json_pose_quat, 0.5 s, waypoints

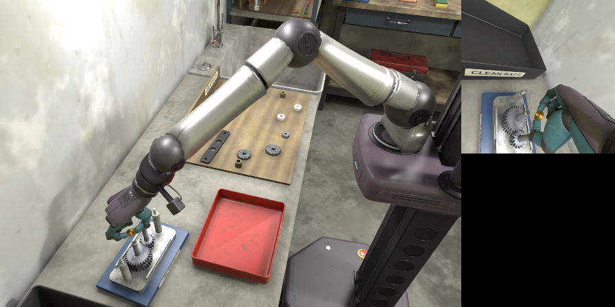R 668 376 988, 5 -7 -100, 77 64 0, 6, tips 18 32 106, 18 61 109, 6 44 64, -10 41 57, -21 41 51. Base. Camera 357 810 1697, 13 -72 -68, -98 -20 1
{"arm": {"position": [0.668, 0.376, 0.988], "rotation": [0.039, 0.422, 0.906, -0.018], "gripper": 0.006, "thumb": [0.018, 0.032, 0.106], "index": [0.018, 0.061, 0.109], "middle": [0.006, 0.044, 0.064], "ring": [-0.010, 0.041, 0.057], "little": [-0.021, 0.041, 0.051]}, "base": [0.000, 0.000, 0.000]}

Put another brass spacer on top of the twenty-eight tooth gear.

{"arm": {"position": [0.666, 0.374, 1.003], "rotation": [0.038, 0.422, 0.906, -0.019], "gripper": 0.000, "thumb": [0.018, 0.034, 0.105], "index": [0.019, 0.055, 0.106], "middle": [0.006, 0.045, 0.063], "ring": [-0.010, 0.043, 0.055]}}
